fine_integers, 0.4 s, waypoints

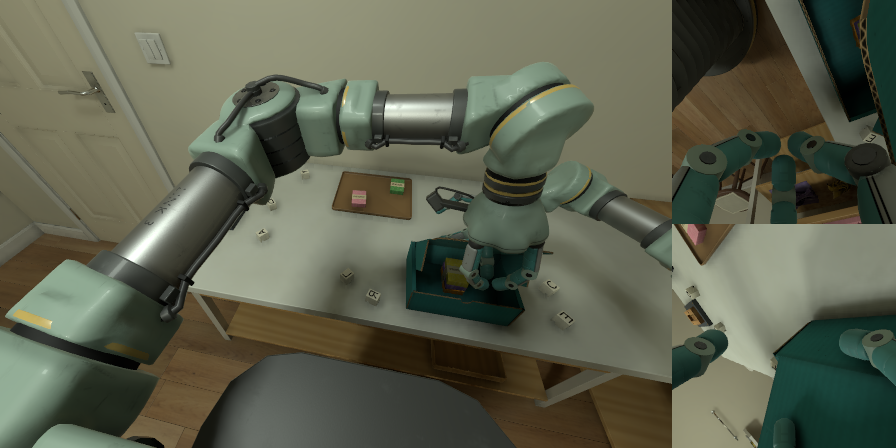R 592 -160 912, 0 76 -65, -84 -35 -41, 90, tips 0 -53 147, 46 26 147, -46 27 147. L 378 -169 1028, -11 -19 -97, 99 3 -12, 8, tips 0 12 147, 10 -6 147, -10 -6 147. Base. Camera 107 14 1373, 70 14 -70, 19 -98 0
59187,-16039,91209,-20511,11138,5121,8963,0,-5285,14663,4557,2595,14661,-4586,2688,14661,37794,-16857,102795,21264,22095,-3353,764,0,1200,14658,1008,-577,14670,-1017,-608,14662,0,0,0

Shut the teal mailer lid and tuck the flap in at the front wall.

59127,-16070,91134,-20392,11066,5101,9001,0,-5305,14662,4586,2619,14661,-4423,3103,14661,38857,-18897,103581,22208,21837,-3883,668,0,1214,14689,991,-578,14672,-1001,-607,14664,20,-26,6
